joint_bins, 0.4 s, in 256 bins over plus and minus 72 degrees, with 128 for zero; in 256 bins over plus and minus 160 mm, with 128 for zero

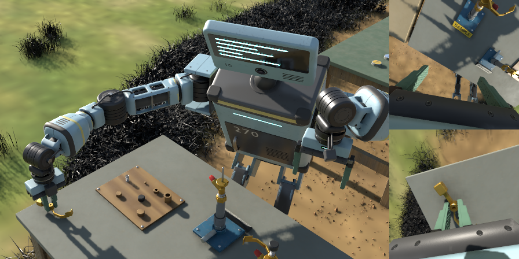R joints 117 46 -91 41 -89 86 -74, 628 -530 854, 0 0 -100, -93 36 0, 16. L joints 162 45 -99 95 -58 108 -128, 461 258 1165, 0 0 -100, 0 -100 0, 110. Torso joints 363. Base. Camera 1371 334 1914, -74 -35 -58, -44 90 2

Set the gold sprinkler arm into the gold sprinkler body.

138 138 124 165 130 135 128 2 128 128 128 128 128 128 128 255 129 128 128 128
